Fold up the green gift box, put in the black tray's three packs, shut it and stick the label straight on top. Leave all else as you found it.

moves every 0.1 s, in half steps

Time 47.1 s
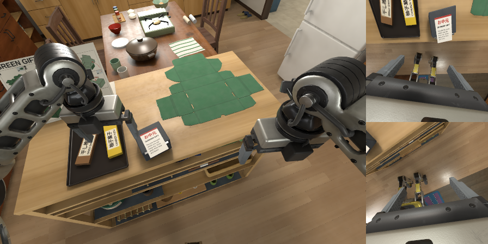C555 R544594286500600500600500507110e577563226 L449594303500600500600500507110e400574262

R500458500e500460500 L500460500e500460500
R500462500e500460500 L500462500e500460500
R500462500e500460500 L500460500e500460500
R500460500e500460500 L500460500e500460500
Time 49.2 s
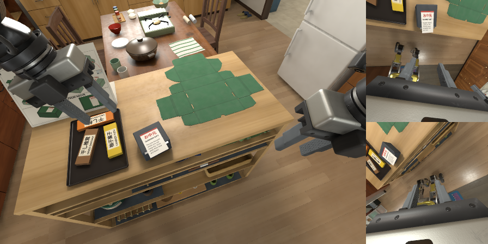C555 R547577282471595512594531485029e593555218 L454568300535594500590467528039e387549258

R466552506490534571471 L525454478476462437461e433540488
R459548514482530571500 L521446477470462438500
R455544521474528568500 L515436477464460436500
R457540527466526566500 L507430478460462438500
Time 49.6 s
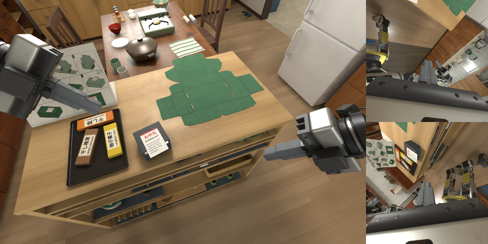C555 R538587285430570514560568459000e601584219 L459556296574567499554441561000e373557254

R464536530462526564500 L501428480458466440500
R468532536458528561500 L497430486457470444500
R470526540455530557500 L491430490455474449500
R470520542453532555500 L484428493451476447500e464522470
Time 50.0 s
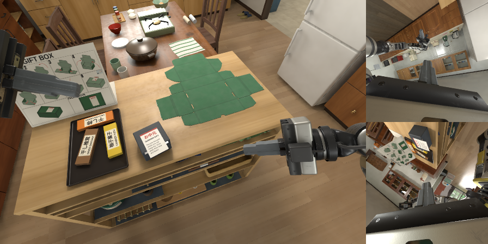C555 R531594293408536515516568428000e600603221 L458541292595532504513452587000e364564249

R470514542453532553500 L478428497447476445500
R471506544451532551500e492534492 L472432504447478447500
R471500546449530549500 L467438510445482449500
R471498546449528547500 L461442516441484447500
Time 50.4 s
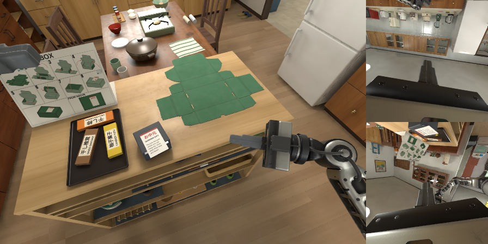C555 R524596302405508529475534409000e598612220 L453526293599496514485491598000e357569242

R471496544447528545500 L455446525439484446500
R472498542445526545500 L452454529439486448500
R474502542443522545500 L450464531441490449500
R478506539440520544500 L450474537441492449500e484504471
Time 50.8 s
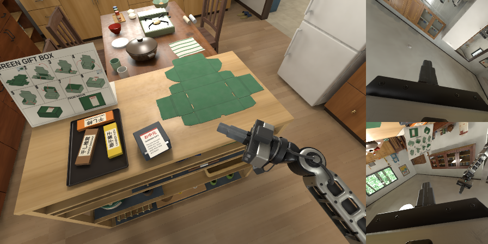C555 R518596311412491547455483412000e597614222 L442516298589469533482542589000e352572236

R480512537438516544500 L448484543441492449500
R480520535439512546500 L449492545441492451500
R478526535439510546500 L449504547439492452500
R474532534436506544500 L453514549441494451500
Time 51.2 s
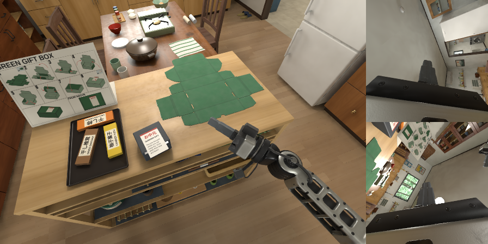C555 R514601319421488560462432437000e596614226 L431515308572458555501580560000e350572230

R470534532436502544500 L457520547445494453500
R464536534435498546500 L457532549443494453500
R458536537433496546500 L459544549439494454500
R454530539433498546500 L461556548439492452500
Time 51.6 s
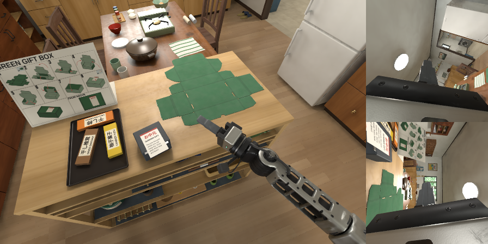C555 R506608327424493564492403479000e593614236 L422521319555463575532592522000e349570227

R454524541434500544500 L465566548439490452500
R459518547436504540500 L471578546437490454500
R467508552438512536500 L474582538437490454500
R481500557436522534500 L480590531437488456500
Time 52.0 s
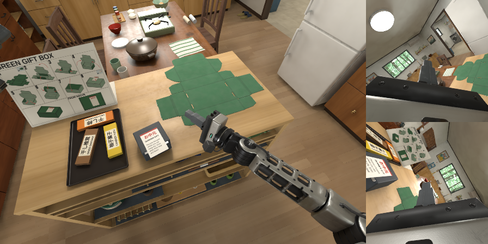C555 R497612337427501569523406526000e588610249 L415537328539486591563576485000e349569226

R493498558432532530500 L485598525437486458500
R507502546431538522500e481446543 L491604517438484460500e507490510
R518508527433540516500 L494606506436482462500
R520516505434538510500 L500612494434478464500
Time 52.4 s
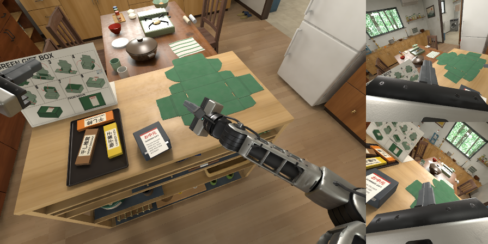C555 R497612347445527579550435557000e584599258 L412559332528520594585540466000e350568229

R519522489434534504500 L503620486430474464500
R516530467430532498500 L506622474428472468500e515488523
R513532445426532496500 L510616461428472474500e515486521
R510526429426530494500 L511606449433472480500e515486521
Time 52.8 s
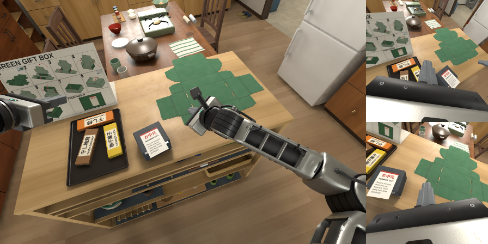C555 R501618340464566566567469568000e580592263 L413585326520560577597501475000e353566233

R506518426427530490500 L511598441435470484500
R501508424429532488500 L510592425431468490500
R496498424431536486500e450460537 L511590411426466494500
R490486432437544484500 L508576403426466502500
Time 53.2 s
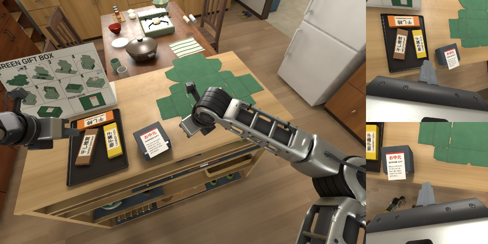C555 R502620324482594530581497558000e571584270 L416606310512590542599486503000e357564239

R485480445443550481500 L504560404432468508500
R484480463459544482500 L501540420447474511500e523484523
R487484481475534487500 L500522440461482510500
R494492492488518493500 L500508466478490505500
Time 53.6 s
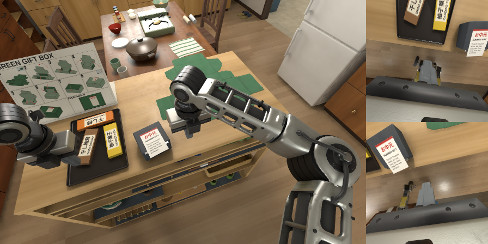C555 R499616315499600502595501530000e559578277 L416615293501600504596498526000e361561244

R498498498496506498500
hold
hold
hold
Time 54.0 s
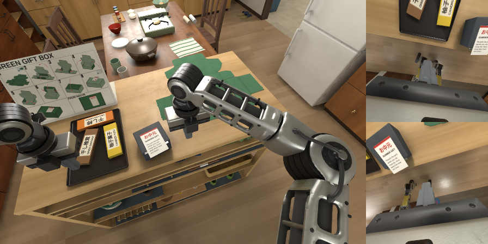C555 R498616315500600500596500528000e558578277 L416616291500600500596500528000e362561244

B500500495
B500500486
B500500475
B500500466
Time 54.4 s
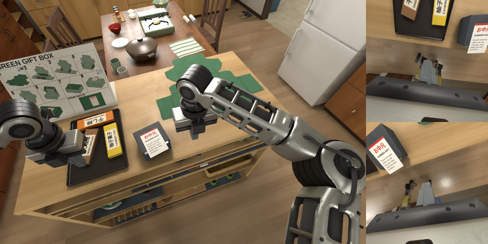C555 R505616313500600500597500523000e561578274 L422616294500600500597500523000e364561248

L502500500 B500500457
R502500500 B500500449
B500500441
L502500500 B500500434
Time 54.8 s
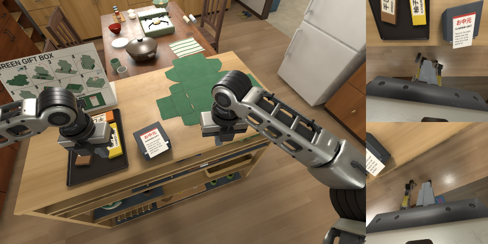C555 R524616307500600500600500507000e572578260 L439616301500600500600500507000e373561264

L502500502500502502500 B500500429
B500500425
L500500500500500500500 B500500422
B500500420
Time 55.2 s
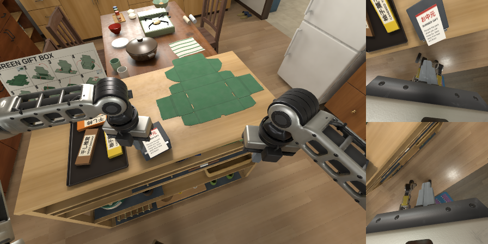C555 R548616292500600501599500484000e584578236 L464616306500600500599500483000e392561285

B500500419
B500500420
B500500423
B500500427
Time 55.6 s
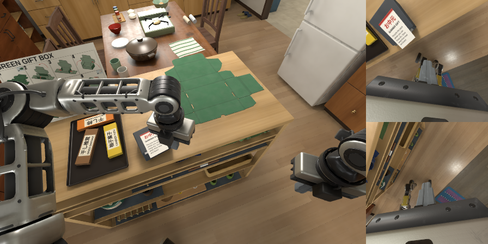C555 R569616271500600501592500461000e591578208 L491616305500600500592500460000e416561302

B500500431
B500500437
B500500444
B500500452
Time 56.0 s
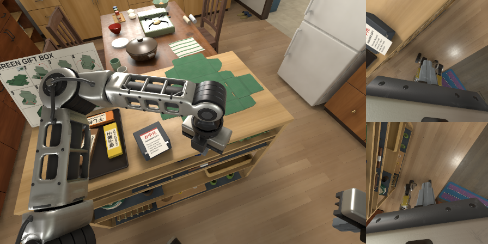C555 R582616252500600501583500445000e592578185 L511616300500600500583500444000e438561311

B500500460
L498500500 B500500469
B500500479
R498500502 B500500490
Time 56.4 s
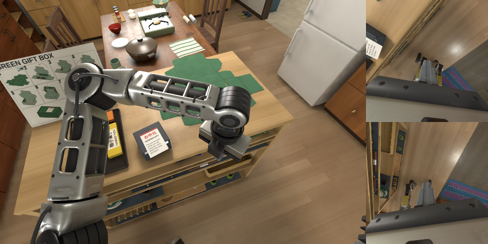C555 R586616243500600501578500438000e590578173 L520616296500600500578500438000e449561313

L498500502
hold
hold
hold
B501500500
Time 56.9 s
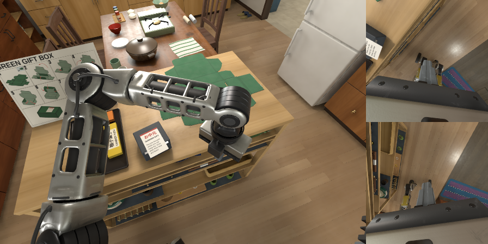C555 R586616243500600501578500438000e590578173 L520616297500600500578500438000e449561314

B507500500
B517500500
B529500500
B541500500
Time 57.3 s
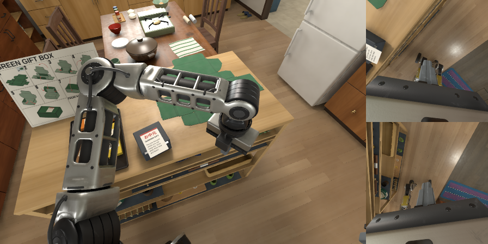C555 R593616249500600501578500438000e595578177 L526616302500600500578500438000e455561318

B550500500
B557500500
B562500500
B565500500
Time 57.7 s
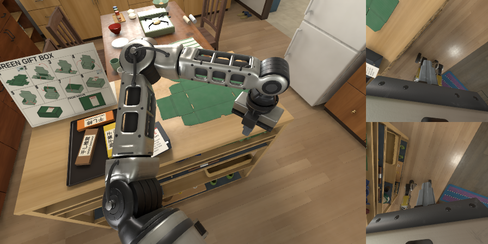C555 R613616265500600501578500438000e614578193 L546616318500600500578500438000e473561333

B565500500
B564500500
B561500500
B555500500
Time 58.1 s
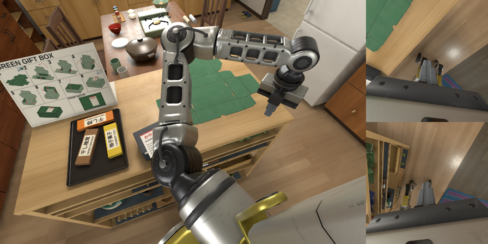C555 R634616283500600500578500438000e635578210 L567616336500600500578500438000e495561351

B548500500
B539500500
B528500500
B516500500
